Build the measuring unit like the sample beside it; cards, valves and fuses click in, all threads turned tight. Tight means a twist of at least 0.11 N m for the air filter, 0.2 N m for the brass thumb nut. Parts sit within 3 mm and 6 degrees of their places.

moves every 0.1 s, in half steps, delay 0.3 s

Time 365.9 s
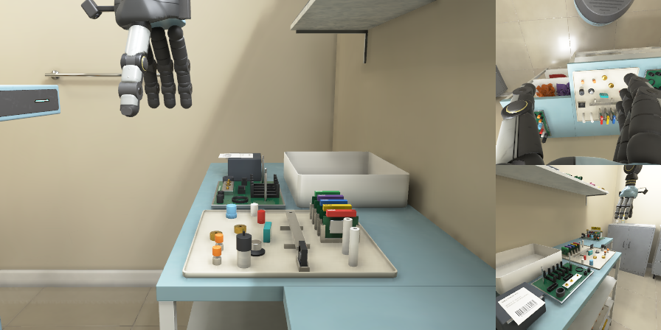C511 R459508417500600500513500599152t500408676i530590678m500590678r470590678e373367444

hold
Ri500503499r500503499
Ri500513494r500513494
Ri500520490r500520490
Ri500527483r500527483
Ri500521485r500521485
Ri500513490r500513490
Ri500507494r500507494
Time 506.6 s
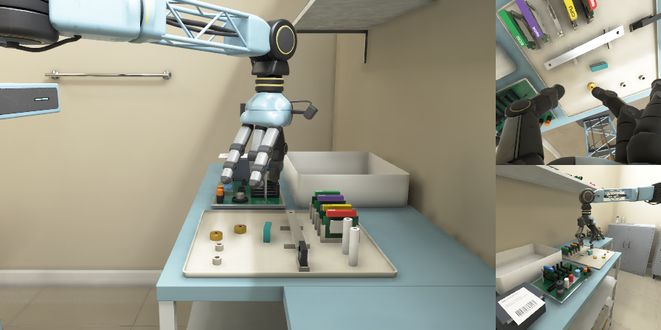C511 R510551460499600498460497409050t500463676i530624657m500536678r470625657e417474396

R526514400500468500500e482514484
R525516404500470500500e484516485
R525520412500470498500e485514489
R522522425498474498500e492512494
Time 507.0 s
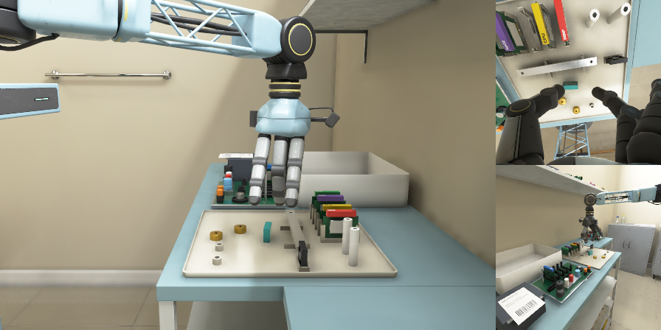C511 R515553441499600497481497402050t500463676i530624657m500536678r470625657e413474392

R517524439498480498500
R512528456500486498500
R508526472500490498500
R503520487
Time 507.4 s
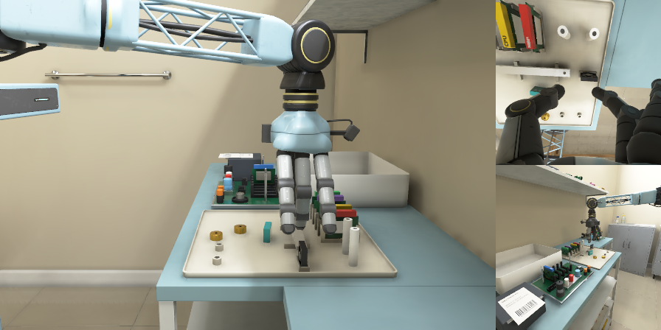C511 R520558422500600497502497400050t500463676i530624657m500536678r470625657e411477390

hold
hold
hold
hold
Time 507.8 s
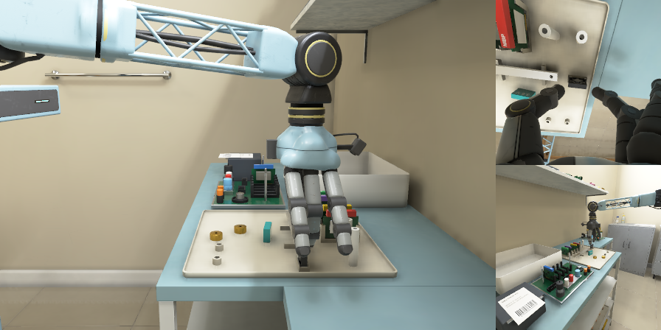C511 R522563417500600497508497400050t500463676i530624657m500536678r470625657e410480390

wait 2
R500520500
R500538500
R500540502
R500524502
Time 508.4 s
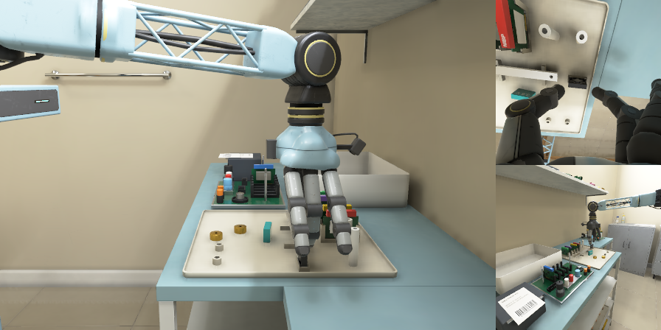C511 R522563417501600497508497400050t500463676i530624657m500536678r470625657e410481390

R498510500
hold
hold
hold
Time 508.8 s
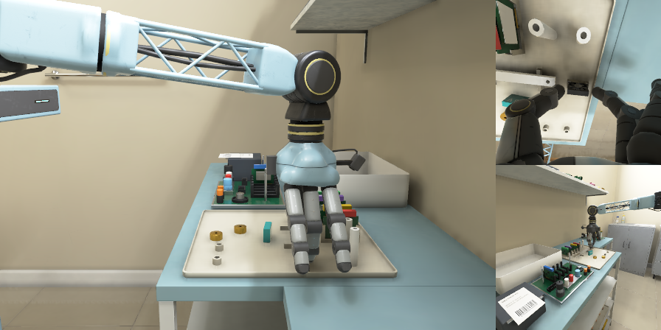C511 R522569417501600497508497400050t500463676i530624657m500536678r470625657e411484390

Rt500503500m500496500
R500500500t500505500m500495500
Rm500495500
Rt500505500m500495500
Rt500505500m500495500
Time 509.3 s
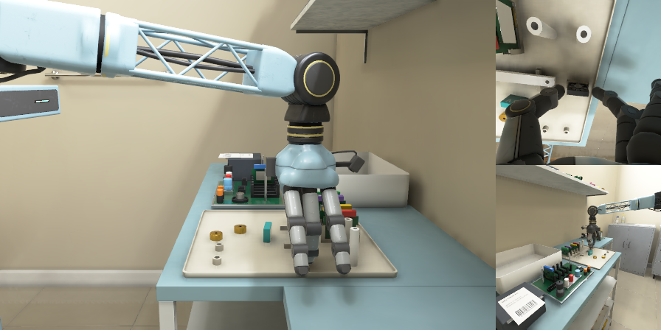C511 R521570417501600497508497400049t500463676i530624657m500535678r470625657e411484390

Rt500505500m500495500
Rt500502500m500496499r500499501
Rt500506498i500495504m500489497r500495505
Rt500510496i500493506m500483494r500493506
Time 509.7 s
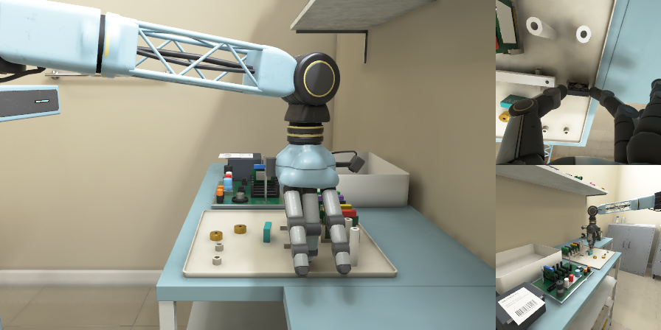C511 R521570417501600497508497400037t500468676i530624657m500529678r470625657e411484390

Rt500511496i500492506m500482494r500493506
R500492500t500512497i500492506m500482494r500492506
R500476502i500492506r500492506
R498460509i500492505r500492506
R496452519i500492505r500492505
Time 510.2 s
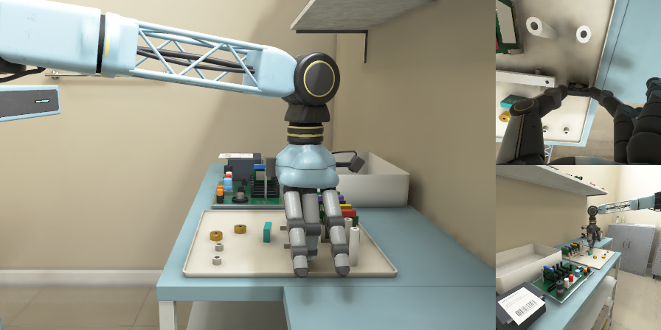C511 R521570417501600497508497400035t500470675i530618662m500528678r470619662e411484390

R492452537i500492505r500493505e507476503
R490452562i500492505r500494503e510480506
R486456581i500492504r500496502
R483462594i500491504r500499500
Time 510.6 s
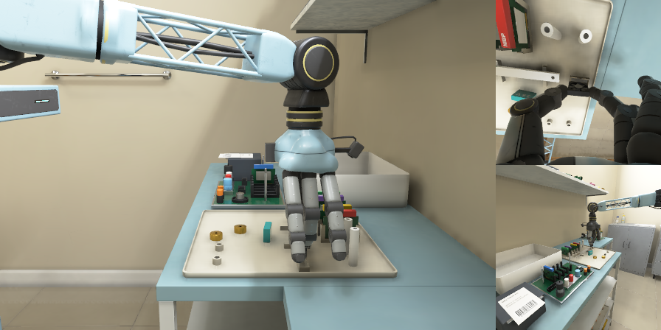C511 R521563419501600497508497400035t500470676i530608669m500528678r470609669e410479390

R480472601500500502500r500496502
R481474603e526486523
R481478603e526490525
R481482605r500497501e526494525
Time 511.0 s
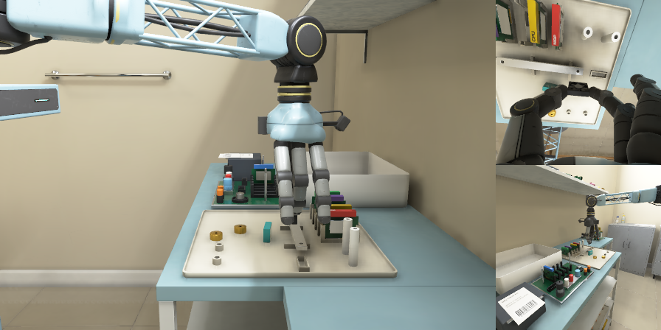C511 R518553435501600497508496400035t500470676i530598674m500528678r470603673e412474392

R481482605e531494530
R481486607r500497501e537492537
R481492607r500497501e535496537
R481490605e536496539
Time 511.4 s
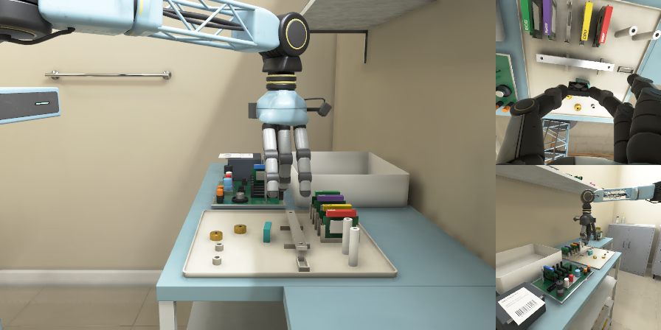C511 R514549458501600496507496400035t500470676i530595676m500528678r470599675e418472397

R479494605e539498544
R481496605e540496548
R481498607e541498552
R481498605e542500556
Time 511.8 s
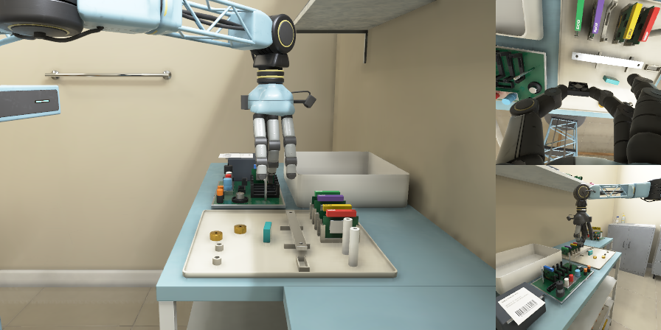C511 R510546483501600496507496400035t500470676i530595676m500528678r470595676e428470407

R481500605e540504557
R479504605e541506562
R480508607e540506565
R481510607e538508567
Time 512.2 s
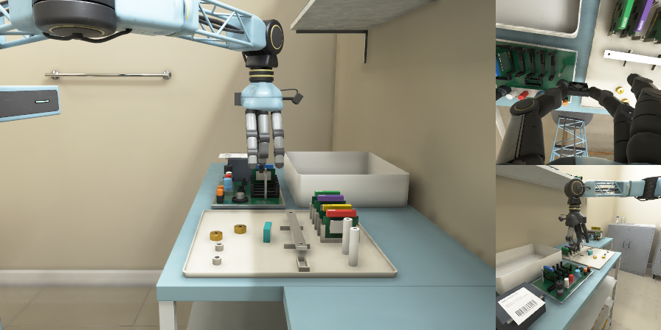C511 R506546506500600496507496400035t500470676i530595676m500528678r470595676e437469419

R481514605e537508572
R481518603e535514574
R480522599e531514571
R482528592e528518569
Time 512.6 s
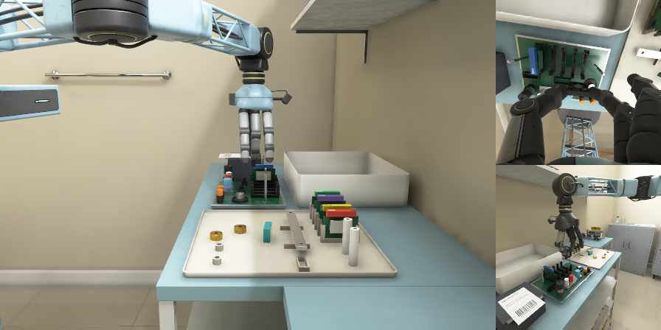C511 R502547527500600497507497400035t500470676i530595676m500528678r470595676e443471430

R485536579e523522563
R490542564e517526547
R491546541
R497540521
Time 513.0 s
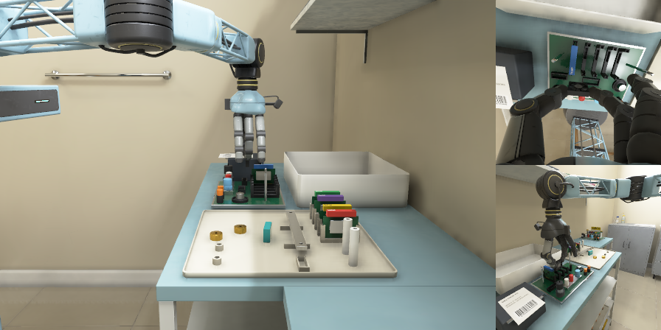C511 R498552548500600496508496400035t500470676i530595676m500528678r470595676e450474446

R497532505
R500514500
R500502500
hold
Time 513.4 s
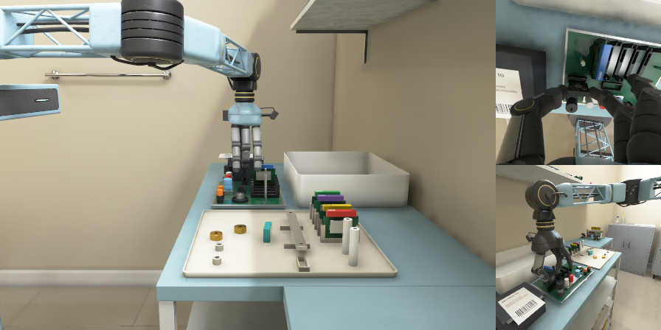C511 R497561558500600497508497400035t500470676i530595676m500528678r470595676e453479455

hold
hold
hold
hold
R498504500502502500500
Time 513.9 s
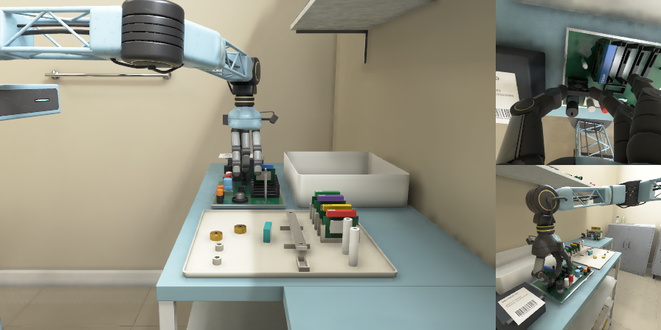C511 R497563558500600497508497400035t500470676i530595676m500528678r470595676e453480455

R498506500
R500508500
R500510500
R500516500
R500518498
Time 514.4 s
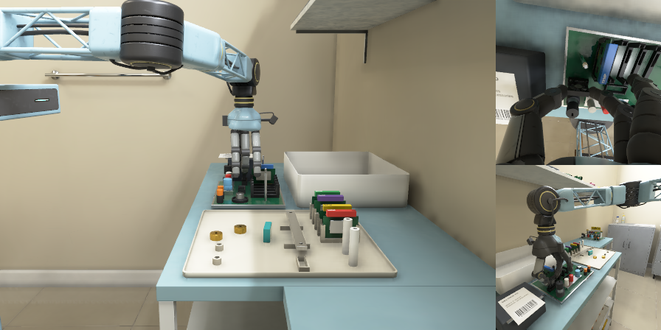C511 R496564558501600498507498400035t500470676i530595676m500528678r470595676e453480454

R500516500
R500508500
hold
hold
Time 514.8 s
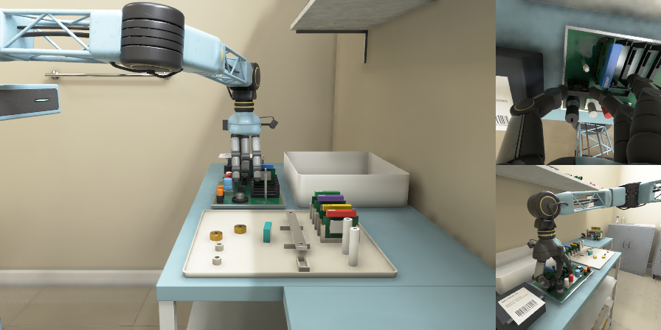C511 R496568558500600498507498400035t500470676i530595676m500528678r470595676e453482454

R500500500500504500500t500509497m500486496
Rt500503499m500495499
Rt500499500m500501500
R498500500500502500500
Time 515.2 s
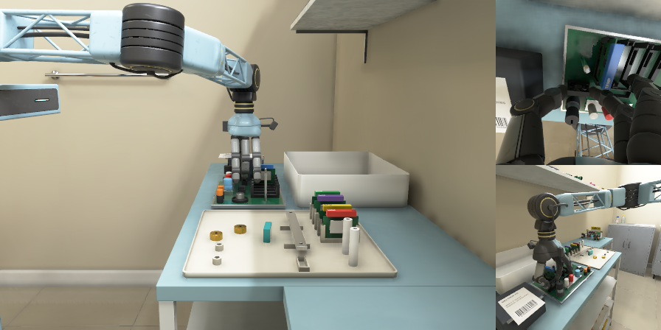C511 R496568558501600498506498400035t500470676i530595676m500528678r470595676e453482454

Rt500499500
Rt500499500m500501500
R500498500500498500500t500497500i500502499m500503500r500502499
R500496500500496500500t500493500i500511495m500507500r500511494
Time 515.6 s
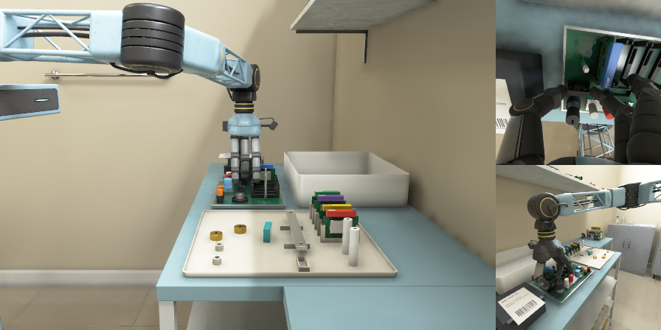C511 R496568558500600498504498400038t500468676i530595676m500530678r470595676e453482454

R500492500t500492500i500523487m500508500r500517491
R500484500i500517490m500505500r500517490e500502498
R500474498t500497500i500515489r500515490e499492494
R499468496i500510492r500513490e498482492
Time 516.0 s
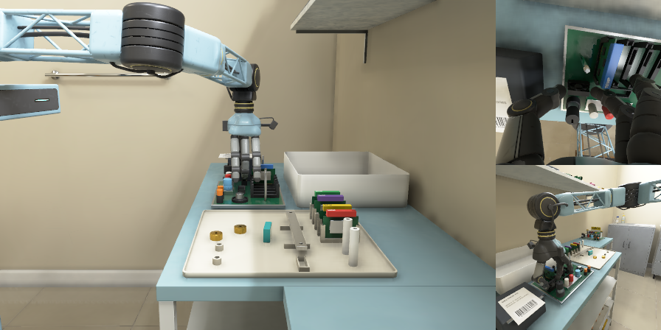C511 R496568558501600498506498400047t500464676i530602673m500534678r470601673e453482455

R501462487i500508494e499480488
R504466472r500506495
R507470449500502500500i500502499
R508476428500504500500
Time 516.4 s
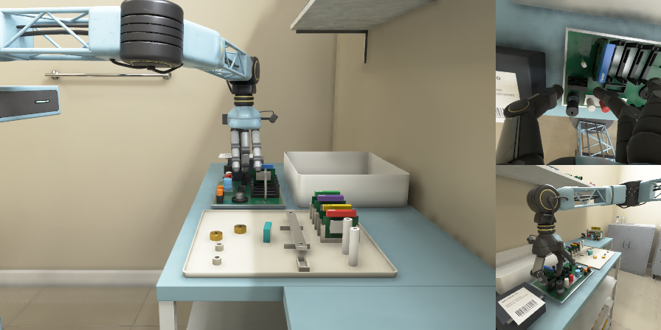C511 R496561557501600498506498400054t500460676i530623658m500538678r470622659e452479453

R510482411500506500500e473488428
R511488403500506500500i500501499e468494421
R511492397500506502500e466494426
R511492397498506502500e462492425
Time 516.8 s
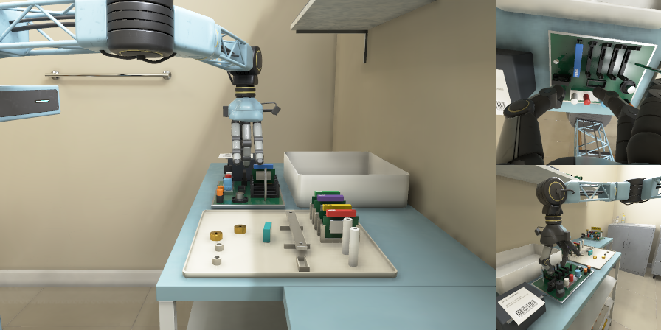C511 R498556546501600498504498400054t500460676i530624658m500538678r470624657e450475445

R511496397498506500500i500502498e461494429
R511498397498506500500e460500431
R511500397500506500500
R513502396500506500500
